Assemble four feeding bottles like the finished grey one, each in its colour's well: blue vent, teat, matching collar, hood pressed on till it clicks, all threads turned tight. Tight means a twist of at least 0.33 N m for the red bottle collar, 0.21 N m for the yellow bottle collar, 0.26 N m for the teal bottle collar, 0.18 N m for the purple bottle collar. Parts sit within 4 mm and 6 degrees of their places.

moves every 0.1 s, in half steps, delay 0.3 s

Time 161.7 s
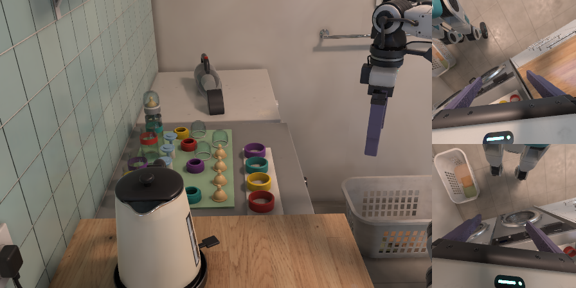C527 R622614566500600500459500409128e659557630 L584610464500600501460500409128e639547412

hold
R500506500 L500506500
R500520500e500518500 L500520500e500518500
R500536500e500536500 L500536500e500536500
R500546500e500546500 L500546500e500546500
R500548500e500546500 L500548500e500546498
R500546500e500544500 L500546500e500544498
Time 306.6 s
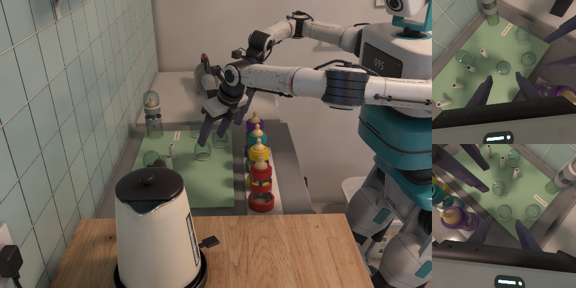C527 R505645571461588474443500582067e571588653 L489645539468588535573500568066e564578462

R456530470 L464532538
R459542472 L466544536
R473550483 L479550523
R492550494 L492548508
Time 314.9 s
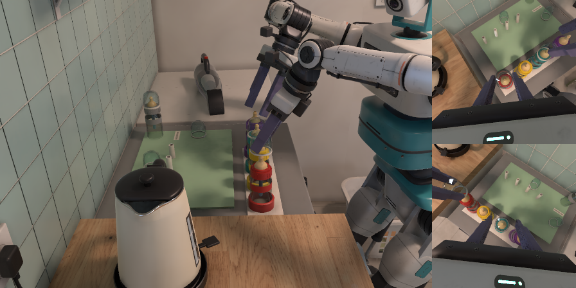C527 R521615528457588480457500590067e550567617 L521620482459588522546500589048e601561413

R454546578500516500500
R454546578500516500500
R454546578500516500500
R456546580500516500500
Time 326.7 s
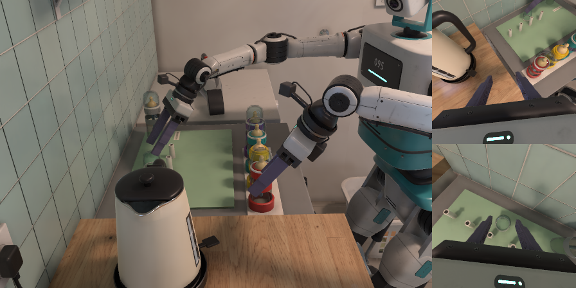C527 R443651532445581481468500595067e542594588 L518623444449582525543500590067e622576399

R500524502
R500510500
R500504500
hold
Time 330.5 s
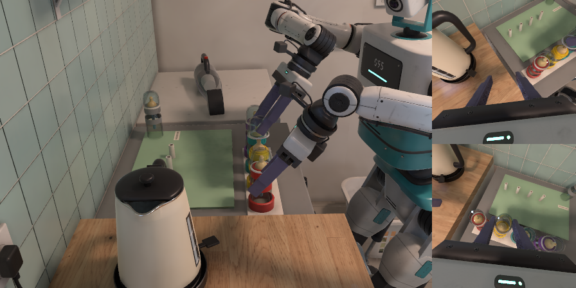C527 R521620504442581489481500598049e547566585 L518623444449582525543500590067e622576399

R492524498505500480500
R492534498505500478500
R492538498503500480500
R496534498501500488500
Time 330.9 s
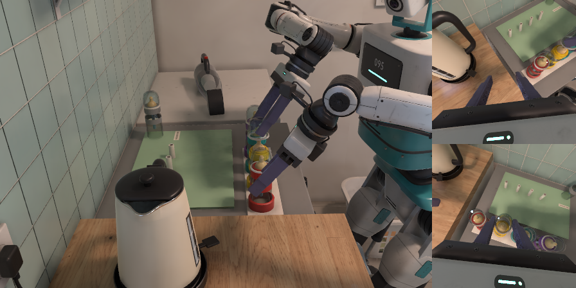C527 R521623503448585491482500598049e546568584 L518623444448582525543500590067e622576399

R500524500
R508514502
R510504503
R508502502499500510500
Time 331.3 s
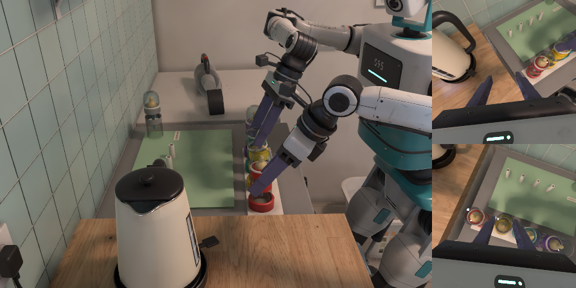C527 R520630503457590492482500598052e545572583 L518623444449582525544500590067e622576399

R504502500497500520500
R502504500495500522500
R502506500495500518500
R498514500499500510500
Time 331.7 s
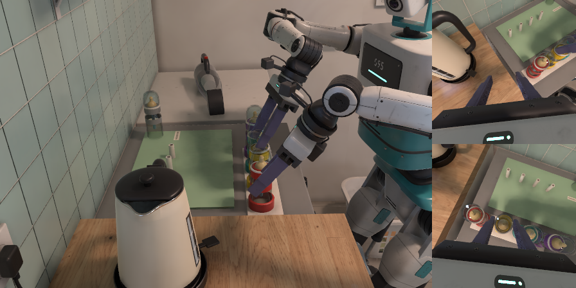C527 R521631503450586491482500598053e545572584 L518623444449582525544500590067e622576399

R498522500
R498530500 L500502500
R498536500
hold
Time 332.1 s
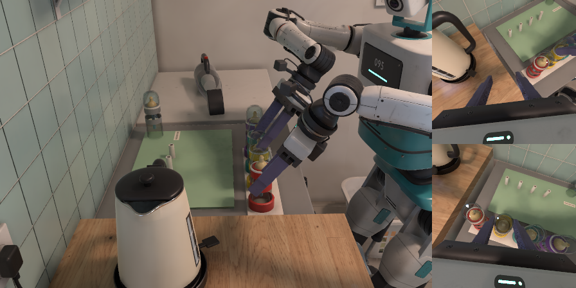C527 R521631503441580489482500598053e545572584 L518623444448582525544500590067e622576399

hold
R496524502
R496510502
R498494500
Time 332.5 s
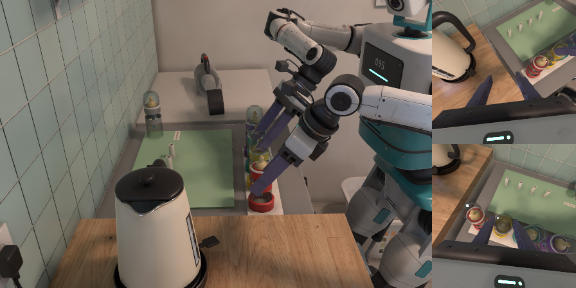C527 R521632503441580489482500598053e545572584 L519623444448582525544500590067e622576399

R498480500
R500478500
hold
hold
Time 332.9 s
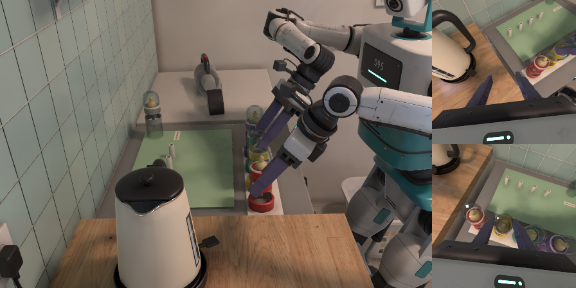C527 R521630503442581489482500598053e545571584 L518623444449582525543500590067e622576399

hold
R500506500
R500512500
R500514500
R500510500500500500514
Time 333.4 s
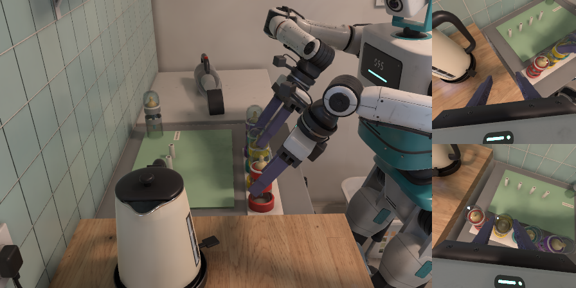C527 R521629503442581489482500598053e546571584 L518623444448582525543500590067e622576399

R500506500
hold
hold
hold
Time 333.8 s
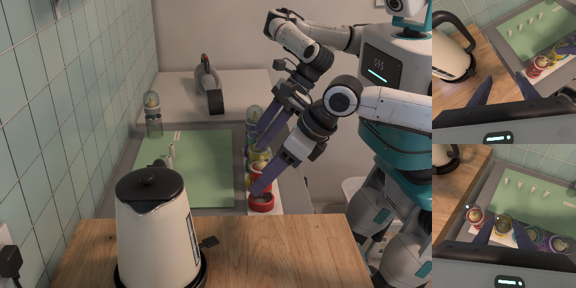C527 R521631503442581490482500598053e545572584 L518623444449582525544500590067e622576399

hold
hold
hold
R500498500
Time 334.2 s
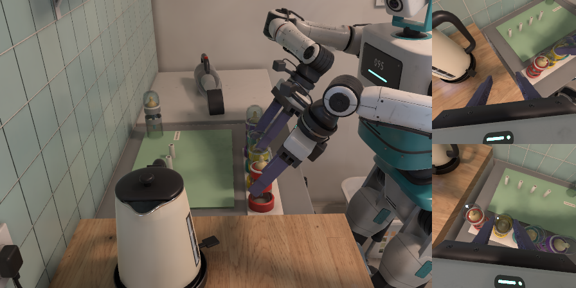C527 R521631503442581490482500598067e545572584 L518623444449582525544500590067e622576399

R500482500
R500462500
R500438502
R500422508
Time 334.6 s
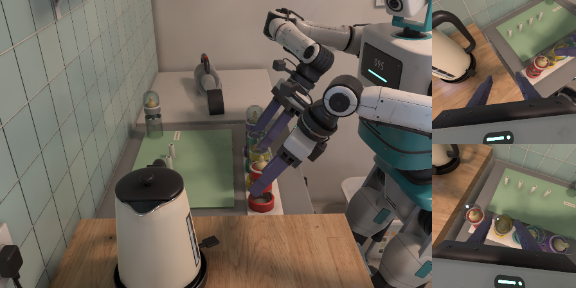C527 R521631503442581490482500598067e545572584 L518623444449582525544500590067e622576399

R500442538500496498500
R500474574502494496500
R499496596502492494500e503500602
R499506600502492492500
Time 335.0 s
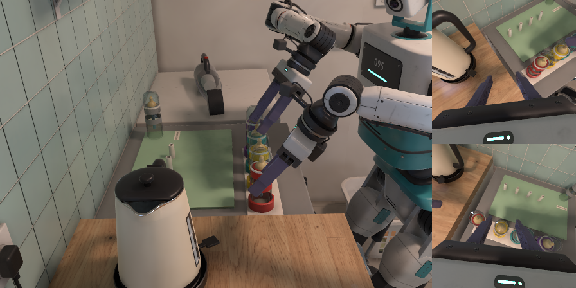C527 R521617505442581489481500598067e547566585 L518623444448582525544500590067e622576399

R501510602502492492500
R501512602502492492500
R499512604504492494500
R499510602504492494500
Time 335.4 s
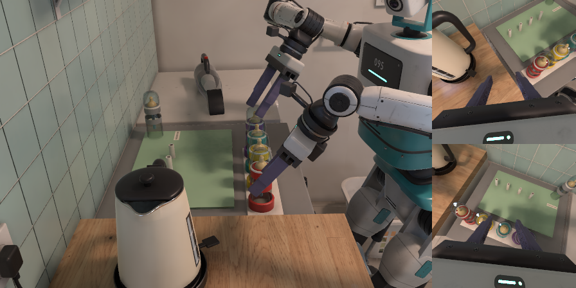C527 R521616525447584486475500597067e548566606 L518623444448582525544500590067e622576399

R501510602504492492500
R501512602504492492500e559524593
R499510602504492492500e566522587
R499510604504492494500
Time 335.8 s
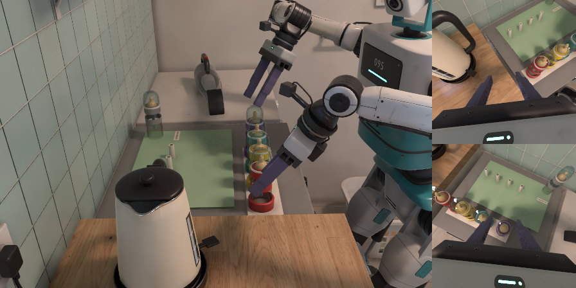C527 R521619551453587484468500595067e558574636 L518623444448582525544500590067e622576399

R501510602504492494500
R501510598504494494500
R500514576504496494500
R500518548502496496500
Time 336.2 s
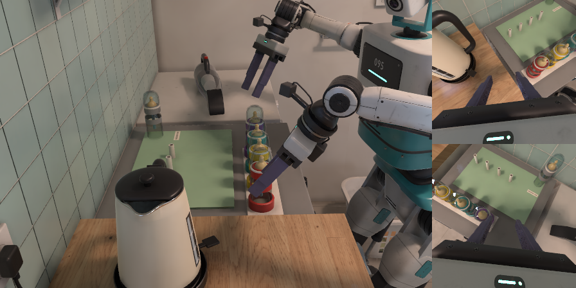C527 R521621571457589483462500593067e570579650 L518623444449582525544500590067e622576399

R499512522502498498500
hold
hold
hold
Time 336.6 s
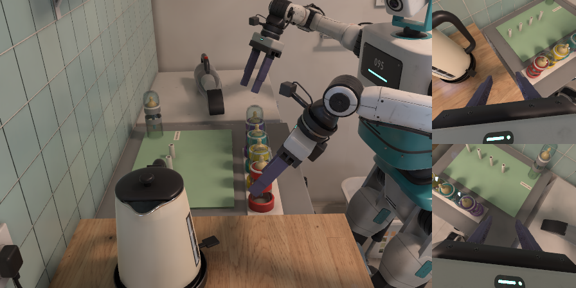C527 R521624586461590482459500591067e583584660 L518623444448582525544500590067e622576399

hold
hold
hold
hold
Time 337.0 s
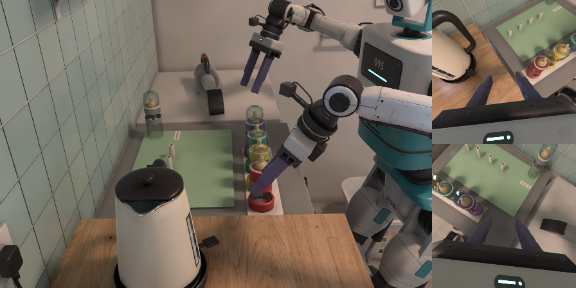C527 R521624585461591483459500591067e583584660 L518623444448582525543500590067e622576399

hold
hold
hold
hold
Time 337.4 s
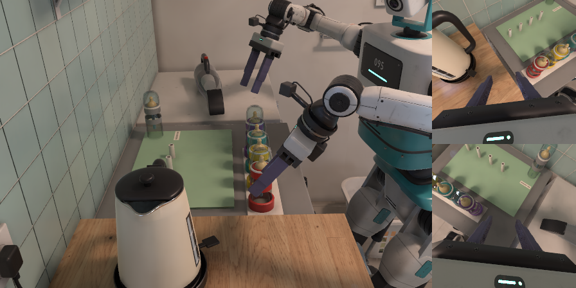C527 R521624585461591483459500591067e583584660 L518623444448582525544500590067e622576399

hold
hold
hold
hold
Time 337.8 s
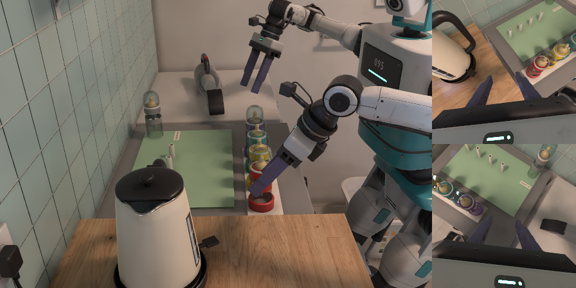C527 R521624585461591483459500591067e583584660 L518623444448582525544500590067e622576399

done
